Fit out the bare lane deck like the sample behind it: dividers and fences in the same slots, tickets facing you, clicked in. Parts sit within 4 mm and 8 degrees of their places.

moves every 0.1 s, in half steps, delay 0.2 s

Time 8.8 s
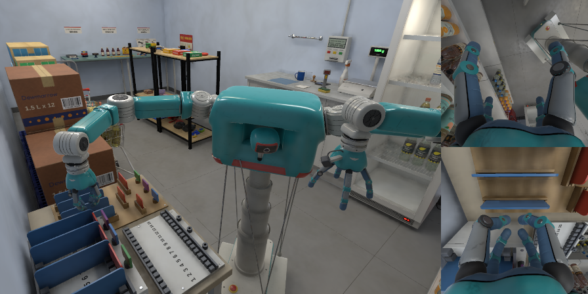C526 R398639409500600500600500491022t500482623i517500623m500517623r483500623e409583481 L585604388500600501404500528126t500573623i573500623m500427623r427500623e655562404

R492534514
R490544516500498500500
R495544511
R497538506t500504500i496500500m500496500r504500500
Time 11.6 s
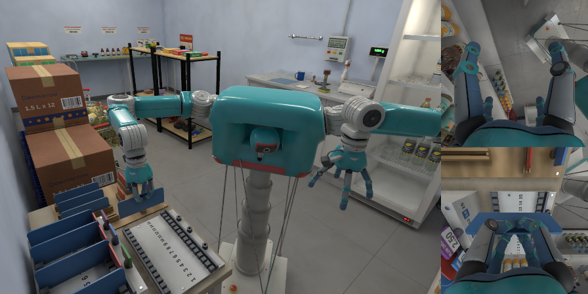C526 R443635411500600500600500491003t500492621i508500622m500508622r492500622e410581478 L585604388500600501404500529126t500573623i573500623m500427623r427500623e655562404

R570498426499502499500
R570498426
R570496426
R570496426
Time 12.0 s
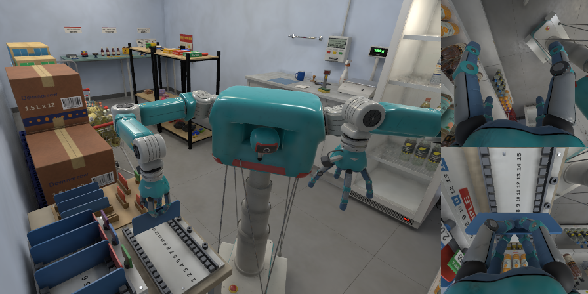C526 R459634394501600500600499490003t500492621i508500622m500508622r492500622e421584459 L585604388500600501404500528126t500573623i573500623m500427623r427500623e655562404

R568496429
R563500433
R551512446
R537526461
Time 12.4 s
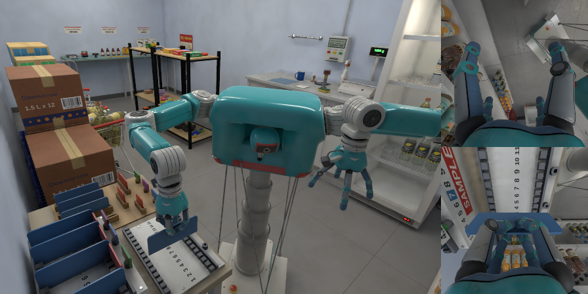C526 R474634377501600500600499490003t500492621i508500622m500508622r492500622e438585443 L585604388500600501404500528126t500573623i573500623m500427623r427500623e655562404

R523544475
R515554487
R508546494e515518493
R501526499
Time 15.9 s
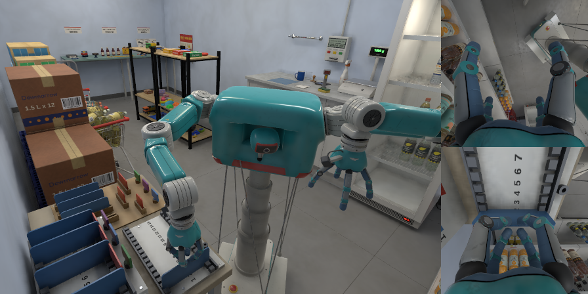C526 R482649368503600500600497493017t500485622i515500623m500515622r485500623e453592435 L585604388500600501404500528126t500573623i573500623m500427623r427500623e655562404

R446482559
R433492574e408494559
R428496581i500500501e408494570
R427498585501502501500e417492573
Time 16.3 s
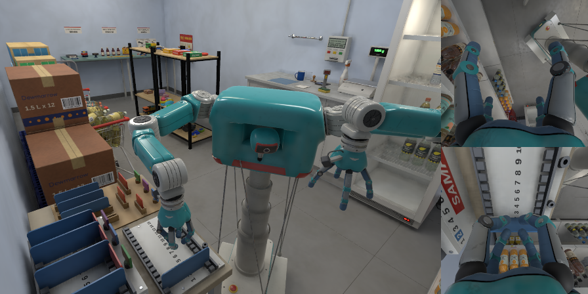C526 R475641376503600500600497493022t500482623i518500623m500518623r482500623e441589441 L585604388500600501404500528126t500573623i573500623m500427623r427500623e655562404

R426498584
R426498584
R427496582
R427498582500500500500
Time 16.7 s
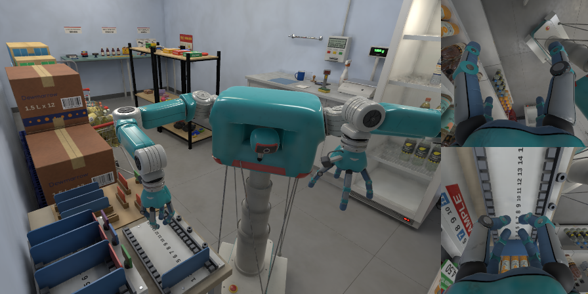C526 R456641397502600500600498492022t500483623i518500624m500518623r482500623e422587458 L585604388500600501404500528126t500573623i573500623m500427623r427500623e655562404

R426498581
R421498577500500503500
R411498564
R404498549
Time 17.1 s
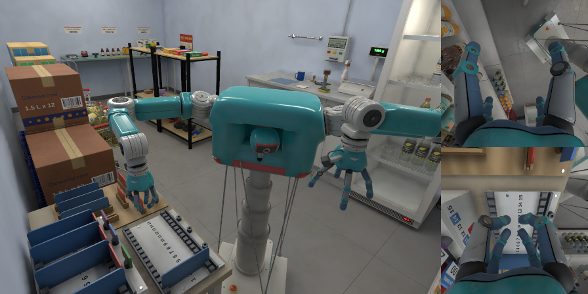C526 R440642415502600499600498492022t500483623i518500624m500518623r482500623e410584478 L585604388500600501404500528126t500573623i573500623m500427623r427500623e655562404

R396498531e490478551
R391496515
R391496501
R392498494501502501500
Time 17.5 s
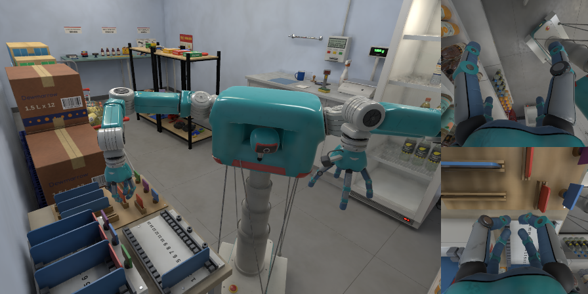C526 R418641424501600500600499492022t500483623i518500624m500518623r482500623e405580494 L585603388500600501404500528126t500573623i573500623m500427623r427500623e655562404

R402498490
R416498489
R443496493
R467496497
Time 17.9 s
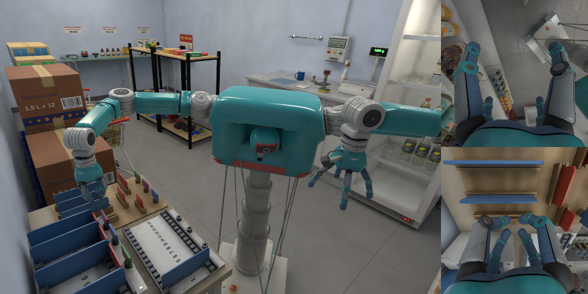C526 R395641423501600500600499491022t500483623i518500624m500518623r482500623e405580494 L585604388500600501404500528126t500573623i573500623m500427623r427500623e655562404

R484496499
R496498499499500501500
R500498500
hold
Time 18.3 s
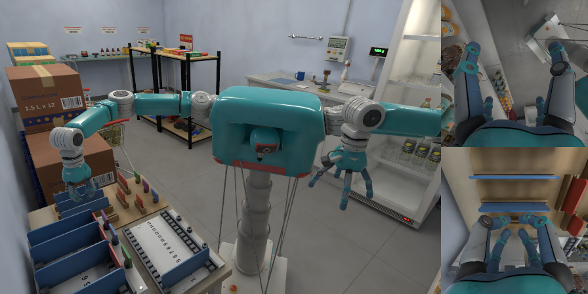C526 R388641422501600500600499491022t500483623i518500624m500518623r482500623e406582491 L585604388500600501404500528126t500573623i573500623m500427623r427500623e655562404

hold
R499504504
R496514507
R492528512
R492540512
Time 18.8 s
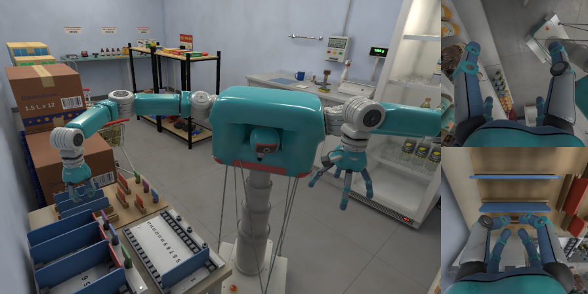C526 R388642422500600500600500491022t500483623i518500624m500518623r482500623e406582492 L585604388500600501404500528126t500573623i573500623m500427623r427500623e655562404

R495540509
R499534504t500504501i495500500m500495500r505500500
R500526503t500504501i494500500m500494500
R501518501t500505500i494500500r506500500
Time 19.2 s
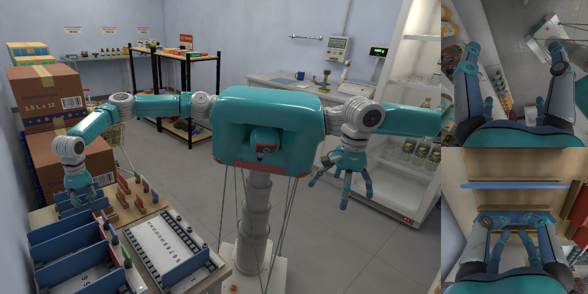C526 R386650424500600500600500491022t500483623i518500624m500518623r482500623e406585492 L585604388500600501404500528126t500573623i573500623m500427623r427500623e655562404

R501508501t500506499i494500499m500494499r506500499
Rt500506499i494500499m500494499r506500499
Rt500505500i494500500m500494500r506500500
Rt500501499i498500499m500498499r502500499
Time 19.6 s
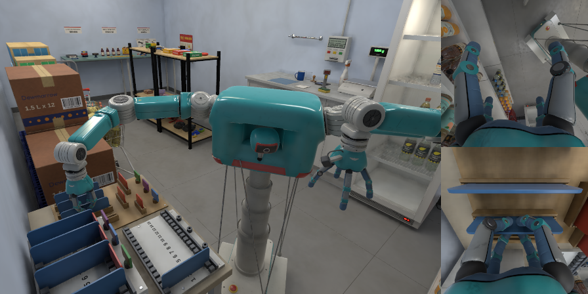C526 R386655424500600500600500491011t500488623i512500624m500512623r487500623e406587492 L585604388500600501404500528126t500573623i573500623m500427623r427500623e655562404

R501486501t500510493i485500490m500484490r515500490
R500474503t500519486i473500478m500472478r527500478
R499456501t500524481i467500470m500467470r533500471
R501440501t500522483i468500472m500468472r531500473e499472504
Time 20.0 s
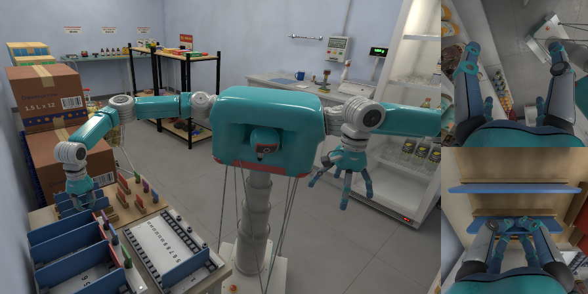C526 R387654424500600500600500491006t500490623i510500623m500510623r490500623e406587492 L585604388500600501404500528126t500573623i573500623m500427623r427500623e655562404

R511432503e500466506
R527434504t500521484
R554448507
R578464508
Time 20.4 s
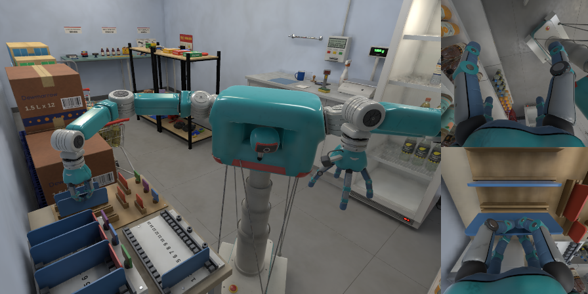C526 R387642424500600500600500491003t500492621i508500622m500508622r492500622e405581493 L585603388500600501404500528126t500573623i573500623m500427623r427500623e655561404

R596480509
R608490509
R609496502
R609498490
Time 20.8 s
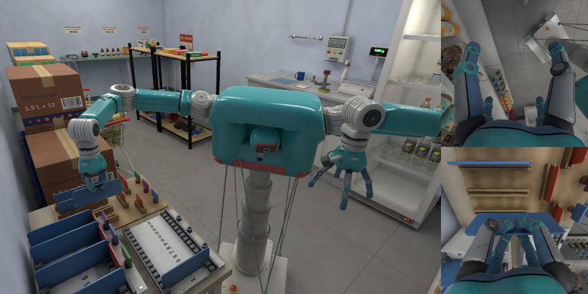C526 R400635425500600500600500491003t500492621i508500622m500508622r492500622e405577497 L585604388500600501404500528126t500573623i573500623m500427623r427500623e655562404

R605498473e509506450
R599496456
R592496444
R586498436501500499500
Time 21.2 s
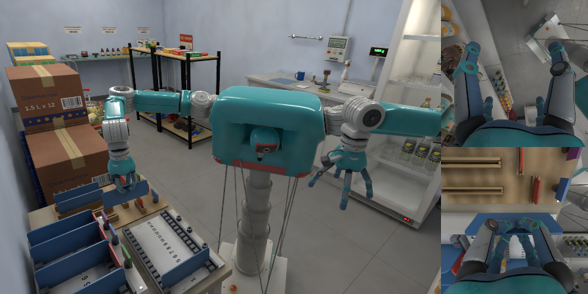C526 R427635423500600500600500491003t500492621i508500622m500508622r492500622e406578491 L585603388500600501404500528126t500573623i573500623m500427623r427500623e655562404

R582498429
R577496425
R573496423499500499500
R570500429
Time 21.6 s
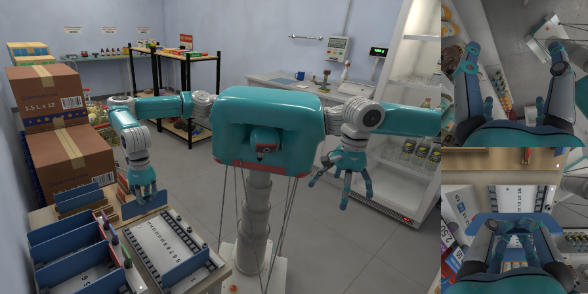C526 R447635408501600501600499491003t500492621i508500622m500508622r492500622e413582472 L585604388500600501404500529126t500573623i573500623m500427623r427500623e655562404

R559510441
R544522454
R528542471
R518556484e518524484
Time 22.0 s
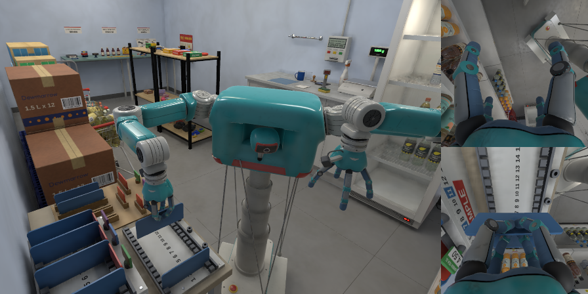C526 R462636392501600500600499491003t500492621i508500622m500508622r492500622e425585454 L585604388500600501404500528126t500573623i573500623m500427623r427500623e655562404

R508548494
R503528500
R500512503t500521485m500468471
R500502503
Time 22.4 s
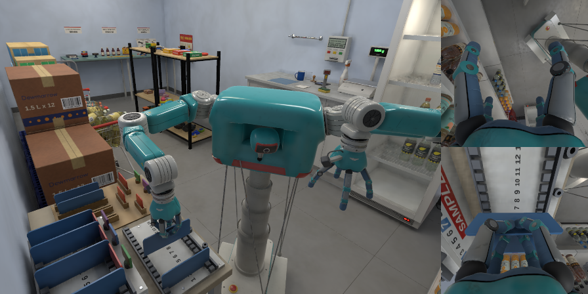C526 R466646387501600500600499491003t500492621i508500622m500508622r492500622e430590450 L585604388500600501404500528126t500573623i573500623m500427623r427500623e655562404

hold
hold
hold
R501502501500498497500
R501506501500498494500
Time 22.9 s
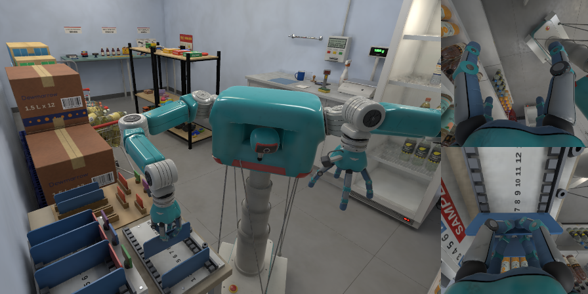C526 R466649387501600500600499491003t500492621i508500622m500508622r492500622e430591450 L585604388500600501404500528126t500573623i573500623m500427623r427500623e655562404

R501508501501498496500
R500508503
R500512503
R501514501
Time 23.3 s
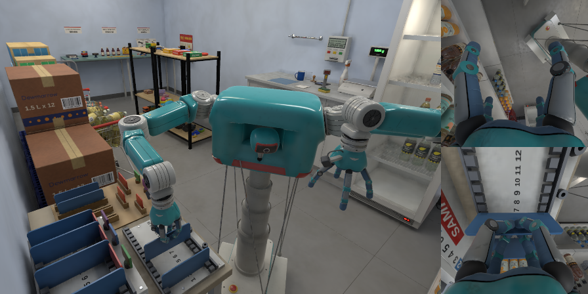C526 R466650387504600501600496493003t500492621i508500622m500508622r492500622e430592450 L585604388500600501404500528126t500573623i573500623m500427623r427500623e655562404

R501514501
R500512503
R500508503
R501506501
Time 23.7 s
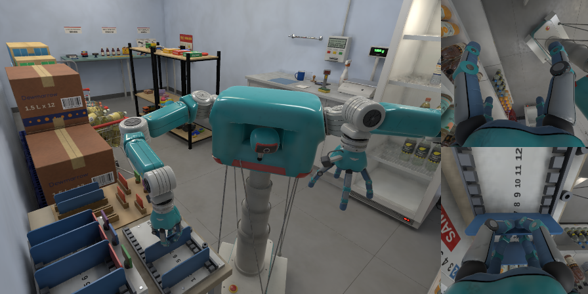C526 R466654387504600501600496493003t500492621i508500622m500508622r492500622e430594450 L585604388500600501404500528126t500573623i573500623m500427623r427500623e655562404

hold
hold
hold
R500500503t500511494i482500488m500481488r517500489
Rt500499500i499500500m500499500r501500500
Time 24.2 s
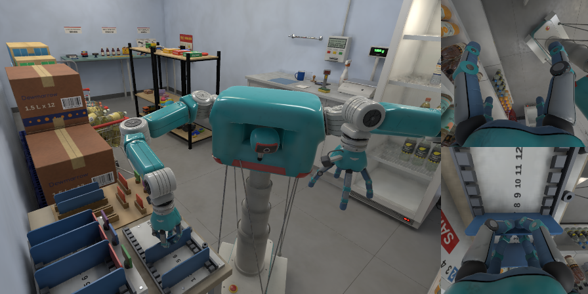C526 R466655387504600501600496493003t500492621i508500622m500508622r492500622e430595450 L585604388500600501404500528126t500573623i573500623m500427623r427500623e655562404

R499498501t500499500i501500500m500501500r499500500
R499496501t500498500i503500500m500503500r497500500
R501486501t500497499i503500499m500503499r497500499
R501472501t500494500i507500500m500506500r494500500
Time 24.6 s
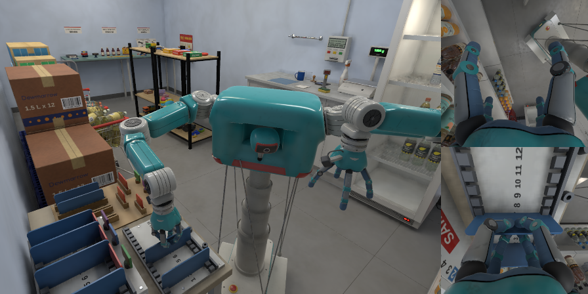C526 R466655387504600501600496493007t500490622i510500623m500510623r490500622e430595450 L585604388500600501404500528126t500573623i573500623m500427623r427500623e655562404

R500452503t500493500i508500500m500507500r493500500
R496442507t500494501i506500501r494500501
R482448519t500497501i503500501r497500501
R467464535m500501501
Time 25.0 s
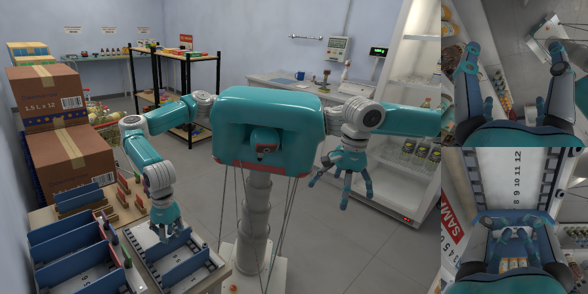C526 R466648388504600501600496493019t500484622i516500622m500516623r484500622e430592450 L585604388500600501404500528126t500573623i573500623m500427623r427500623e655562404

R449480556
R434492572e440486575
R427496580499500501500e441480582
R426498581
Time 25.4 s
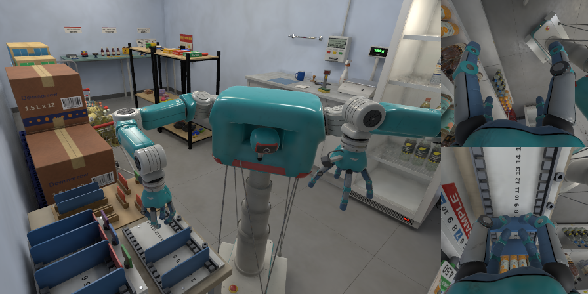C526 R457642397504600500600496493023t500482623i518500623m500518623r482500623e422588458 L585604388500600501404500528126t500573623i573500623m500427623r427500623e655562404

R424500580501502501500
R421498577
R415498571
R408498559499500501500
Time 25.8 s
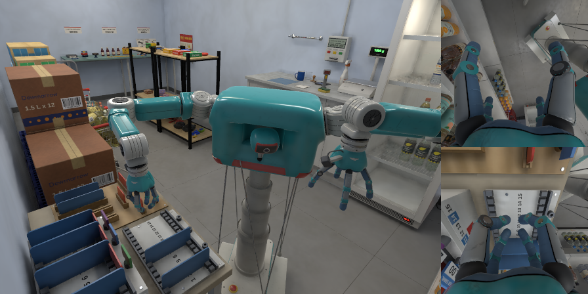C526 R440642414503600500600497492023t500482623i518500623m500518623r482500623e410584477 L585604388500600501404500528126t500573623i573500623m500427623r427500623e655562404

R404498546500500503500
R399498536
R393496528
R392496521
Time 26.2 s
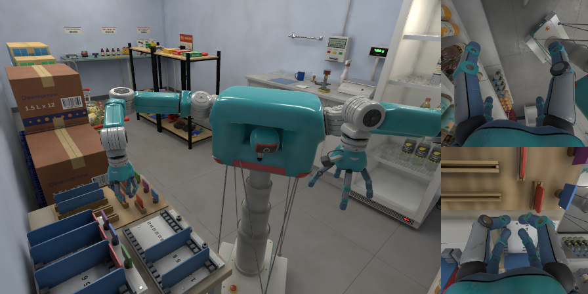C526 R420642426502600500600498492023t500482623i518500623m500518623r482500623e405580495 L585603388500600501404500528126t500573623i573500623m500427623r427500623e655562404

R393498517500500503500e499494513
R393498514e500496503
R403498512
R418498511499500501500
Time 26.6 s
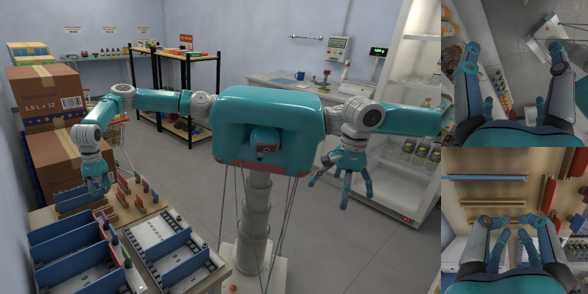C526 R396641431501600501600499492023t500482623i518500623m500518623r482500623e405578502 L585603388500600501404500528126t500573623i573500623m500427623r427500623e655561404

R444498507
R468498505
R486496503
R496496502
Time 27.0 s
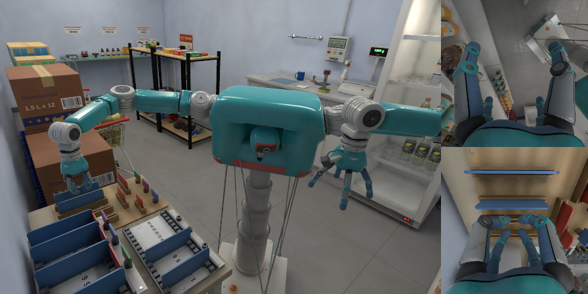C526 R380642433501600500600499492023t500482623i518500623m500518623r482500623e405579500 L585604388500600501404500528126t500573623i573500623m500427623r427500623e655562404

hold
hold
R499504504
R495514509
R492528514
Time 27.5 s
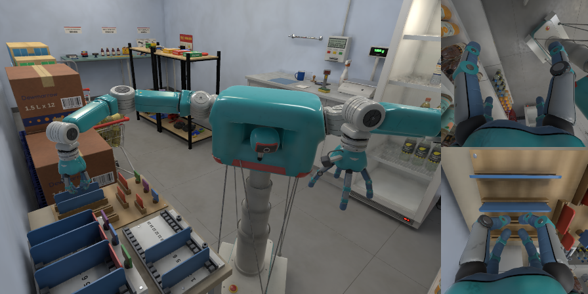C526 R379642433500600500600500492023t500482623i518500623m500518623r482500623e405579500 L585604388500600501404500528126t500573623i573500623m500427623r427500623e655562404

R492538514
R496538510
R499534504t500504500i496500500m500495500r504500500
R500524503i495500500m500494500
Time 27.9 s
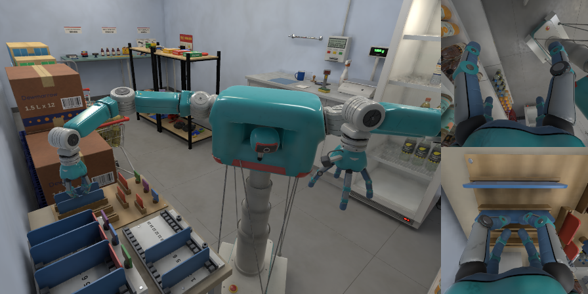C526 R377649435500600500600500491023t500482623i518500623m500518623r482500623e404581501 L585604388500600501404500528126t500573623i573500623m500427623r427500623e655562404

R500518503t500505500i495500500r505500500
Rt500505500i494500500m500494499r505500500
R500500500t500504500i494500500m500494499r505500500
Rt500504500i494500500m500494500r505500500
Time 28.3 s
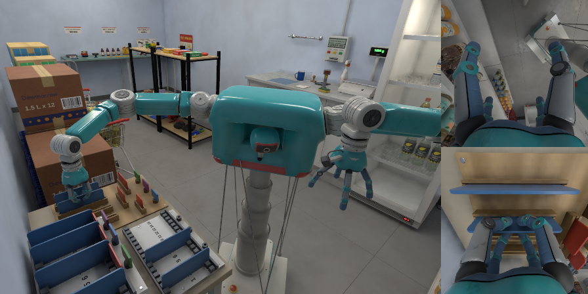C526 R377654436500600500600500492013t500486623i514500623m500513624r486500623e404584500 L585604388500600501404500528126t500573623i573500623m500427623r427500623e655562404

Rt500501500i494500500m500500499r505500500
R501488501t500504498i492500496m500493496r507500497
R500476503t500514491i479500485m500479485r520500486
R500460503t500522484i468500472m500468474r531500474
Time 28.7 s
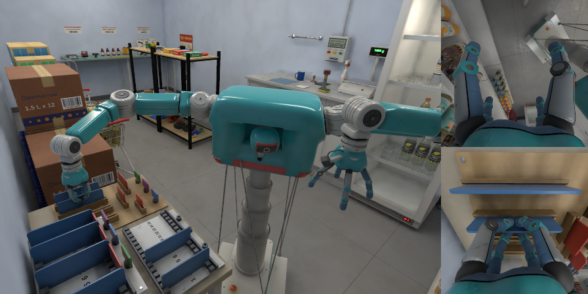C526 R377654436500600500600500492009t500489624i510500625m500511624r490500624e404584500 L585604388500600501404500528126t500573623i573500623m500427623r427500623e655562404

R501446501t500523482i466500469m500466471r533500470
R508436500t500522484r531500472
R520434497
R544444495t500521485
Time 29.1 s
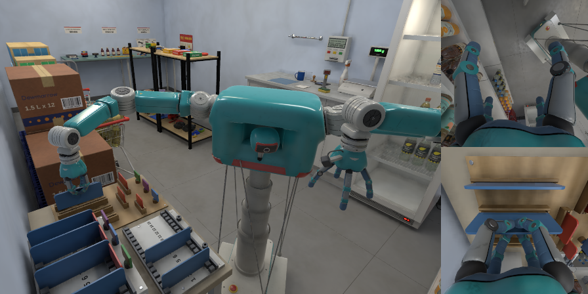C526 R377645436500600500600500492003t500492621i508500623m500508622r492500622e404581501 L585604388500600501404500528126t500573623i573500623m500427623r427500623e655562404

R566460491e503472511
R586478488e502482504
R599490486e501490501
R602496486e501496493
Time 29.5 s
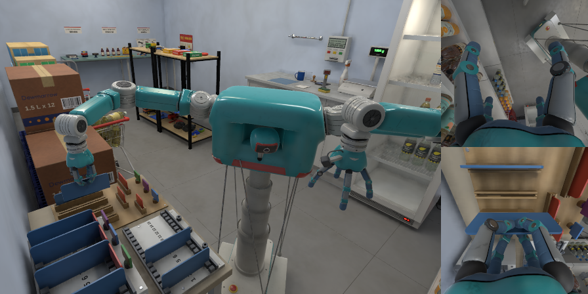C526 R386635434500600500600500492003t500492621i508500623m500508622r492500622e405575504 L585604388500600501404500528126t500573623i573500623m500427623r427500623e655562404

R603496485
R604498480
R601498478
R598496469
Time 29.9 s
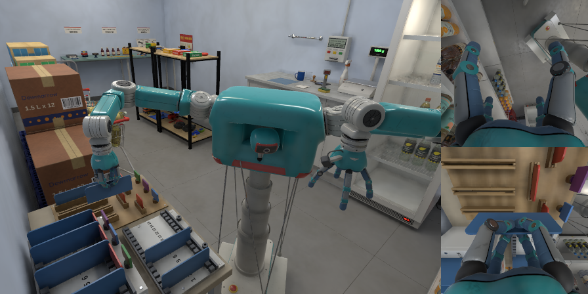C526 R411635430500600500600500491003t500492621i508500623m500508622r492500622e405574502 L585604388500600501404500528126t500573623i573500623m500427623r427500623e655562404

R594496459
R589498450
R583498441500500497500
R576498437
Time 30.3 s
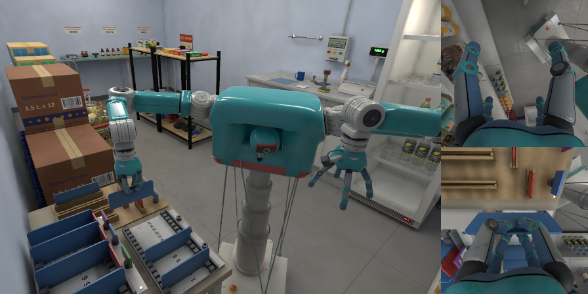C526 R430634423500600500600500491003t500492621i508500623m500508622r492500622e406578491 L585603388500600501404500528126t500573623i573500623m500427623r427500623e655562404

R568500437
R554512449
R539526462
R525544477e519522468
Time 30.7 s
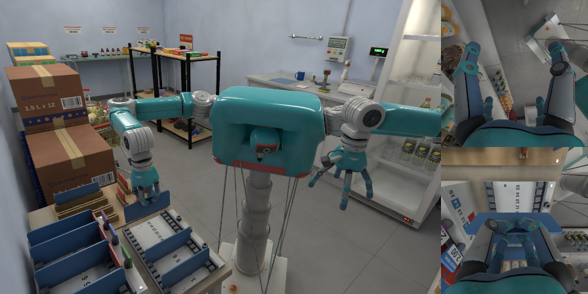C526 R448635408501600500600499491003t500492621i508500623m500508622r492500622e412583473 L585604388500600501404500528126t500573623i573500623m500427623r427500623e655562404

R515556487e512524481
R507546496
R503526500t500520486i467501470r532501472
R501510501
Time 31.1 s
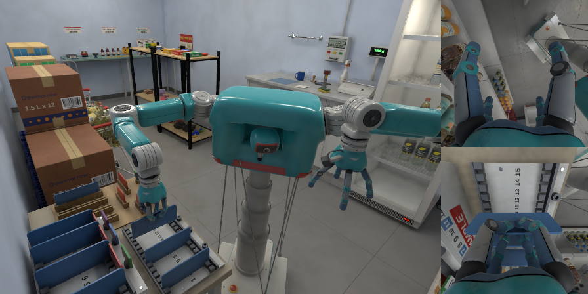C526 R453646403501600500600499492003t500492621i508500623m500508622r492500622e417588465 L585604388500600501404500528126t500573623i573500623m500427623r427500623e655562404

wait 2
Ri467501470r532501472
Ri467501470r532501472
Ri467501470r532501472
Ri467501470r532501472
Ri467501470r532501472
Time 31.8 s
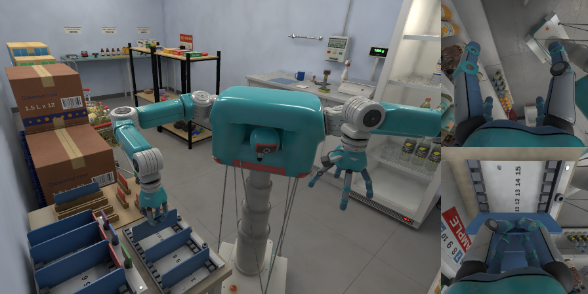C526 R453649403501600500600499491003t500492621i508500623m500508622r492500622e417590465 L585604388500600501404500528126t500573623i573500623m500427623r427500623e655562404

R500498503i467501470r532501472
R500502503i467501470r532501472
R501506501500498497500i467501470r532501472
R501506501i467501469r532502471
R501506501i467502469r532502471
R501508501i467502469r532502471
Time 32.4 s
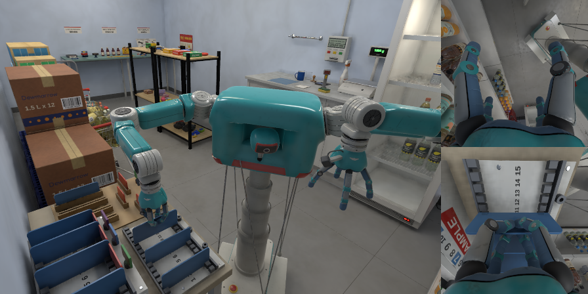C526 R453650403502600500600498492003t500492621i508500623m500508622r492500622e417590465 L585604388500600501404500528126t500573623i573500623m500427623r427500623e655562404

R501512501i467502469r532502471
R501514501i467502469r532502471
R500514503i467502469r532502471
R500508503i467502469r532502471
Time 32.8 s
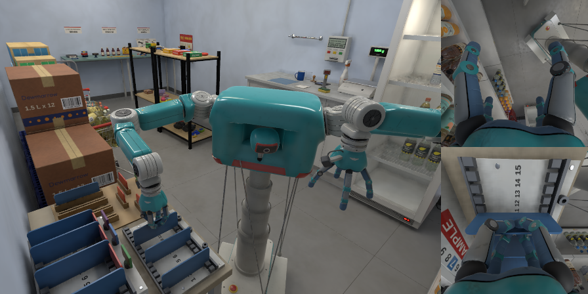C526 R454653403503600500600497492003t500492621i508500623m500508622r492500622e417592465 L585604388500600501404500528126t500573623i573500623m500427623r427500623e655562404

R500504503i467502469r532502471
Ri466502469r532502471
Ri466502469r532502471
Ri466502469r532502471
Ri466502469r532502471
